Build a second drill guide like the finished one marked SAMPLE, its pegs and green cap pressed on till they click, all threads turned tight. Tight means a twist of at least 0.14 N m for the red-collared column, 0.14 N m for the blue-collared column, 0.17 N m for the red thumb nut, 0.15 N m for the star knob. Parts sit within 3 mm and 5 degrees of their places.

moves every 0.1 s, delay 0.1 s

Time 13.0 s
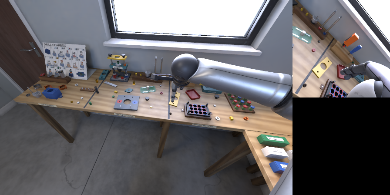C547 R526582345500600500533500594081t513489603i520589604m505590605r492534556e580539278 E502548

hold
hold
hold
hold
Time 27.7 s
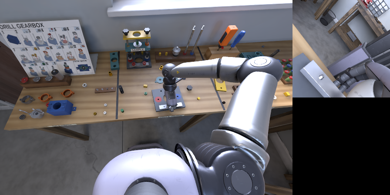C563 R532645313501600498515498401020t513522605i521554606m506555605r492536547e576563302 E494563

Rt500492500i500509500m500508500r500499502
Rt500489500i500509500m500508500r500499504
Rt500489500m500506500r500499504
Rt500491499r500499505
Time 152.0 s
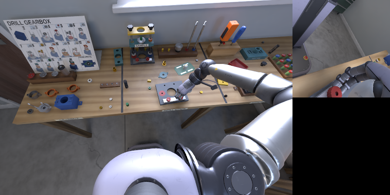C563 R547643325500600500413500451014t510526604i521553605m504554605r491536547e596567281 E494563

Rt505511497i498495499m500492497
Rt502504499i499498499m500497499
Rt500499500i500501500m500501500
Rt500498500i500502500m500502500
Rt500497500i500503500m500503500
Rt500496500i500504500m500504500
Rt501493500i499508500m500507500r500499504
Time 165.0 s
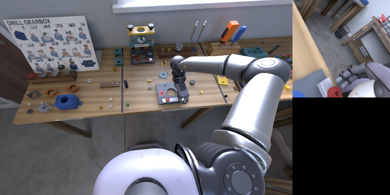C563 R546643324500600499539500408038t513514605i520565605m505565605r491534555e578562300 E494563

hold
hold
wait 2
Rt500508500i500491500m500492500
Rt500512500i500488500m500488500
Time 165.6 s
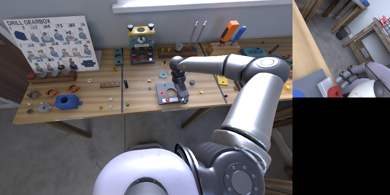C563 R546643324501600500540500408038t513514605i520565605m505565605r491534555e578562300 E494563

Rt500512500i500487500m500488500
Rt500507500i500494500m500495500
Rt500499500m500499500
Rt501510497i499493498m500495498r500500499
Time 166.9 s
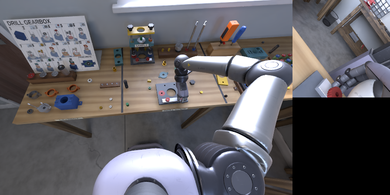C563 R546643323500600500513500401014t509526604i520552606m505554605r491534550e580562298 E494563

R498499499500527500500
R497499499500523500500t511528488i498486494m499485493r500501498
hold
R497499500501508500500
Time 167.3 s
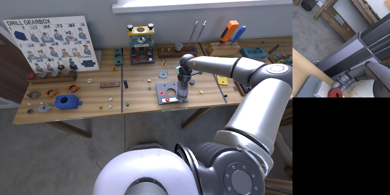C563 R546643323500600499486499401014t505526603i520551605m506555606r491535548e583563296 E494563

Rt514528488m498483492r500501499
hold
Rt516528487m499482491
hold
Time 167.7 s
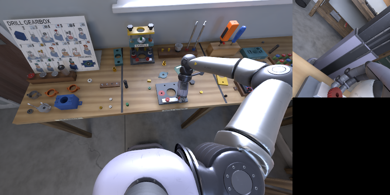C563 R546643323500600499482499402014t505526603i521550605m505556606r491536547e584563295 E494563

Rt509515496i498494498m500490496
Rt498500500i500499500m499500500
Rt497498500i499500500m498502500
Rt498497500i500502500m499503500
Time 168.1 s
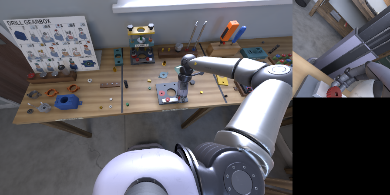C563 R546643323500600500482500402016t506525604i522552606m506556606r491537547e584563295 E494563

R499499500t500496500i500503500m499504500
Rt502492500i500508499m499508500r500499502
Rt505490500i500513499m499508499r500498505
Rt506493500i499510499m500505499r500498505
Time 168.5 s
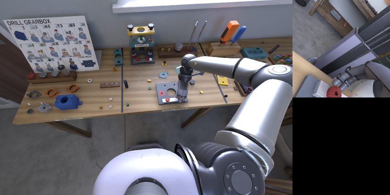C563 R546643324500600500481500402028t506519604i521558605m505562606r491536548e584563295 E494563

Ri499505500r500498505
Rt503499501m501500500r500499504
Rm500499500
Rr500500502
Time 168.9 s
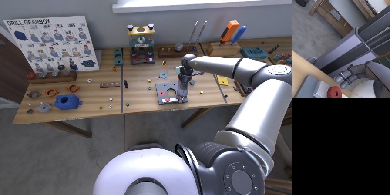C563 R546643324500600500481500402039t511514604i521565605m505565605r491534554e584563295 E494563

Rt501500500
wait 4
R499499499
hold
hold
R499498499500486500500e496502504
R499498499500471500500
R498498499500459500500
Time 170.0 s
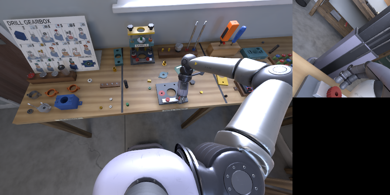C563 R546643323500600500484500401038t512514605i520565605m505565605r491534555e584563295 E494563

R498499499500457500500
R498499500500468500500
R499499500
hold
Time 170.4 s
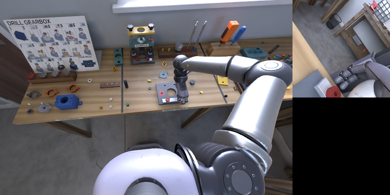C563 R546642323500600500526500403038t512514605i520565605m505565605r491534555e580563299 E494563

hold
hold
hold
Rt500508500i499492500m500492500
Rt500512500i499489500m500488500
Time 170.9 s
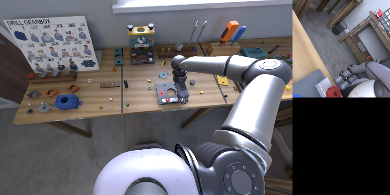C563 R546642323500600500532500405038t513514605i520565605m505564605r491534555e579562299 E494563

Rt500512500i500489500m500488500
Rt500503499i500498500m500499499
Rt501512496i499495498m500495497r500500499
Rt503524490i498489496m500489494r500500497
Rt503527489i498487496m500487495
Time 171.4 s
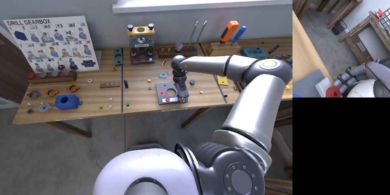C563 R546642323500600500532500405020t513523604i520556605m505555605r491534555e579562299 E494563

Rt502520492i499490497m500490496
R500499499500504500500i499490497r500500498
R500499499500512500500t502520492r500500498
R500499499500520500500r500500498
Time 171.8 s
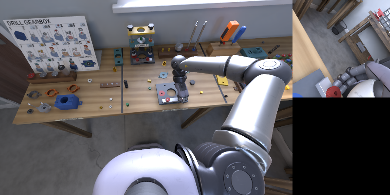C563 R546642323500600500531500405016t513526604i520554605m505554604r491534552e579562299 E494563

R500499499500524499500
R499499499500526499500m499489496r500501498
R499499499500527500500t506522492i498490497
R499499499500523500500t507524490i498489496m499488495r500501498
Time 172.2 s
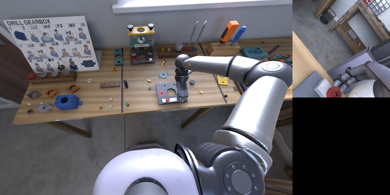C563 R546642323500600500512500401015t510526603i520554604m506554604r491534550e581563298 E494563

R499499499500515500500t508526489i497488496m499487495r500501498
Rt510529487i497487495m499486494
Rt511529486i497486495m499485493r500501499
hold
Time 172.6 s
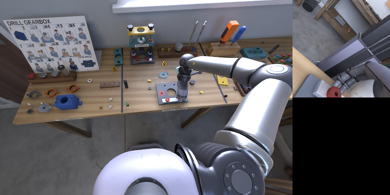C563 R546643323500600500489500401014t508527603i520553604m505553605r491535547e583564296 E494563

Rt512529486m500486493
hold
R499499499501503500500
R499499499501509500500
R499499499500514500500t513529485
R499499499500517500500
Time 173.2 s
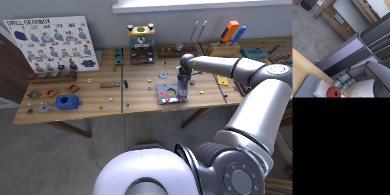C563 R546643323500600500486500401013t508527603i520553605m505553604r491536547e584564295 E494563

R499499499500515500500
R499499499500511500500
Rt515529485
hold
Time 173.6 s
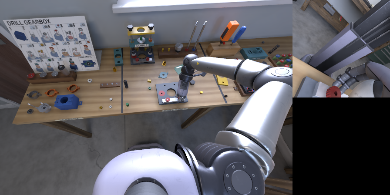C563 R546643323500600500471500404013t508527603i520553604m505553604r491536547e586564294 E494563

hold
hold
Rt509516495i498492498m500492497
Rt499500500i500499500m501500500
Rt500498500i500501500m500502500
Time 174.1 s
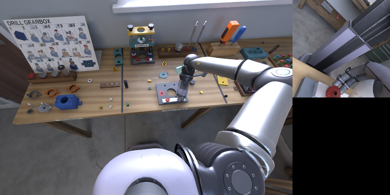C563 R546643323500600499469500405014t508527603i520553605m505553605r491536547e586564293 E494563

Rt500498500i500503500m500503500
Rt501497500i500504500m499504500
Rt503491500i500509500m500508500r500499502
Rt505488500i500509500m500508500r500499504
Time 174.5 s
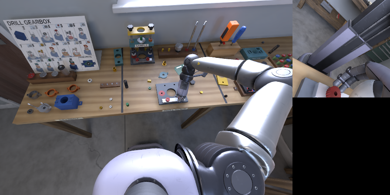C563 R546643323500600500468500405021t507523603i520557605m505557605r491536547e586564293 E494563

Rt504492501i500506500r500498505
Rt503496501r500499505
Rr500499504
Rr500500503
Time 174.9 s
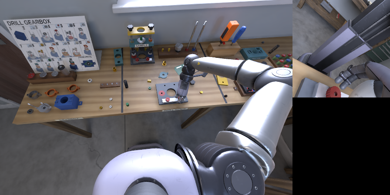C563 R546642323500600500468500405038t511513604i520564605m505564605r491534553e586564293 E494563

hold
Rr500500501
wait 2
R499491499t501505500i500496500m500496500
R499482499
R499471499t501505500
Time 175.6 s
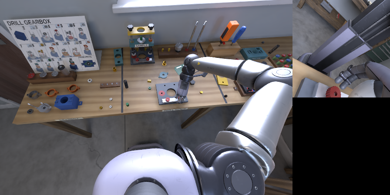C563 R546642323500600500468500405037t512514604i520563605m505564605r491534555e586564293 E494563

R499467499t501508499i499497500m500497500
R499473499t500501500i500499500m500499500
Rt501511497i499494499m500495499r500500499
Rt500498500i500501500m500500501r500500501
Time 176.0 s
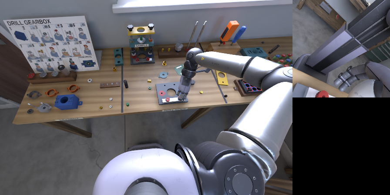C563 R546633323500600500468500405025t513521604i520559605m505559605r491534555e588561291 E494563

hold
Ri500503501r500500501
Rm500501500
hold
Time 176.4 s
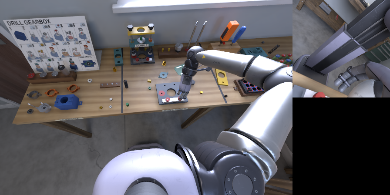C563 R546632323500600500468500405027t513520604i520560605m505559606r491534556e588560291 E494563

B506496500
B517488500
B529479500
B539473500
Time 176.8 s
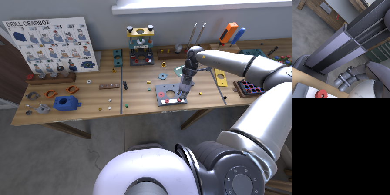C562 R546631324500600500468500405027t513520604i520560606m505559605r491534556e588560291 E494563

R502502504 B546468500
B549465500
B549464500
B547466500
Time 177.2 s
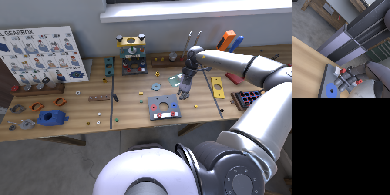C563 R546632323500600500468500405027t513520604i520560606m505559605r491534556e586560288 E494563

B541471500
B533477500
B522484500
B510492500
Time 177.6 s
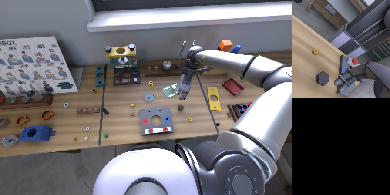C563 R545632323500600499468499405027t513520604i520560606m505559605r491534556e587560288 E494563

hold
hold
hold
hold
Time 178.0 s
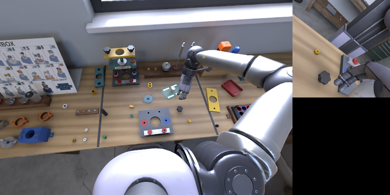C563 R546631323500600500468500405027t513520604i520560606m505559605r491534556e588560291 E494563

hold
hold
hold
R498499500500491500500
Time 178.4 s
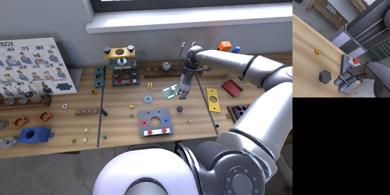C563 R546632323500600500468500405027t513520604i520560606m505559605r491534556e588560291 E494563

R497499502500481500500
R495498504500468500500
R492497507500459500500
R490497509500453500500
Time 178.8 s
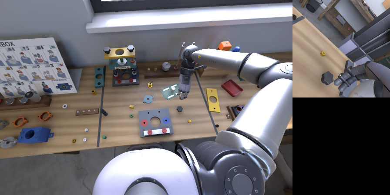C563 R545632324500600500490500401027t513520604i520560606m505559605r491534556e585559293 E494563

R489496511500450500500
R487496513500449500500
R486495514500448499500
R485495515500448499500
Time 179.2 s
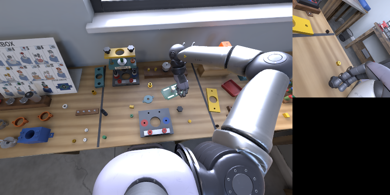C563 R542631328500600500543500410027t513520604i520560606m505559605r491534556e577557300 E494563

R485495516500448500500
R484495517500449500500
R483495517500449500500
R482494518500449500500e488492504
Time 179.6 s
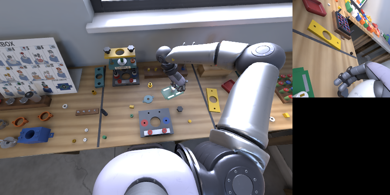C563 R538629333500600500585500447027t513520604i520560606m505559605r491534556e569554304 E494563

R481494519500449500500e492493502
R480494520500449500500
R480494521501450500500
R479494522501450500500
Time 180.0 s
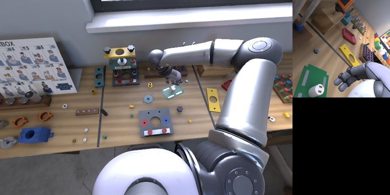C563 R532628340500600500600500500027t513520604i520560606m505559605r491534556e566552305 E494563

R478493523500451500500
R477493524500451500500
R476492525500452500500
R475493527500452500500
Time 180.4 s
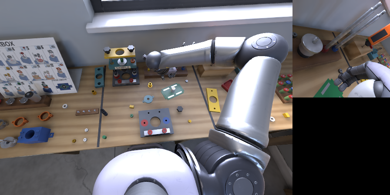C563 R525626347500600500585500552027t513520604i520560606m505559605r491534556e565549305 E494563

R473492529501453500500
R471492531501454500500
R470492533501455500500
R467493536501456500500
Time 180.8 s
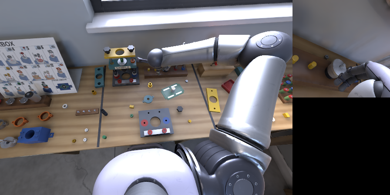C563 R517624357500600500549500587027t513520604i520560606m505559605r491534556e566547304 E494563

R466495538501459500500e492509507
R466499538500464500500
R469504534500470500500
R476512526500478500500
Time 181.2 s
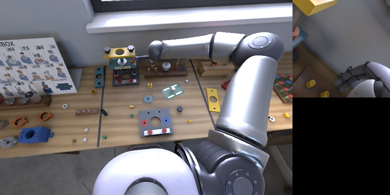C563 R507623369500600499507501600027t513520604i520560606m505559605r491534556e563549305 E494563

R484518516501486501500
R492515507
R497509502501497500500
hold
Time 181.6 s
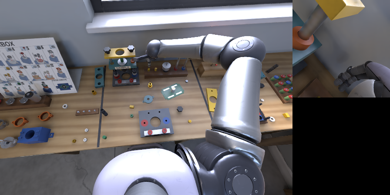C563 R502628374500600500491500600027t513520604i520560606m505559605r491534556e559553308 E494563

hold
R499500499500500500500
hold
R499501499
R500507499
R500516498
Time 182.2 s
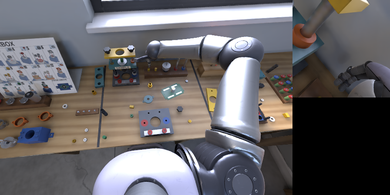C563 R502628374500600500490500600027t513520604i520560606m505559605r491534556e559554308 E494563

R500524498
R500529498
R500527498
R500522499
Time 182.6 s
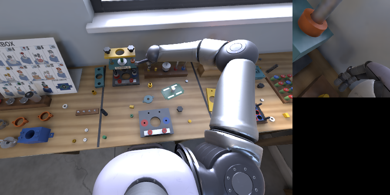C563 R502635374500600500490500600027t513520604i520560606m505559605r491534556e558557309 E494563

R500514499
hold
hold
hold
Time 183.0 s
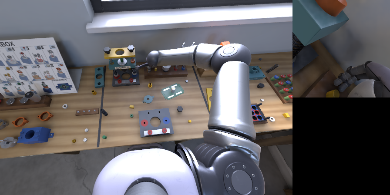C563 R502641374500600500490500600027t513520604i520560606m505559605r491534556e557560310 E494563

hold
Rt500503501i500495500m500496500
Rt500504501i500494500m500495500
Ri500494500m500495500
Rt500505500i500494500m500495500
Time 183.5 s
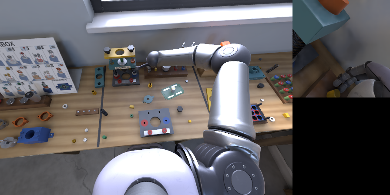C563 R502641374500600500490500600023t513521605i520556606m505557605r491534556e557560310 E494563

Rt500506500i500494500m500495500
Rt499506500i500494500m500495500
R499499499t499506500m500495500
Rt500505498i500497499m500498499r500500499
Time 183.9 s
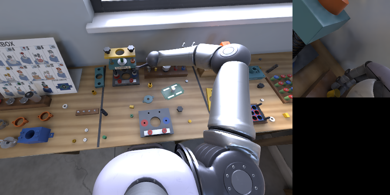C563 R502641374500600500490500600011t513527605i520550606m505551605r491534556e557560310 E494563

R499497499r500500498
R499488498500501500500t501504498r500500497
R499478496500503500500
R499474487500509500500i499497499r500500498e506487496
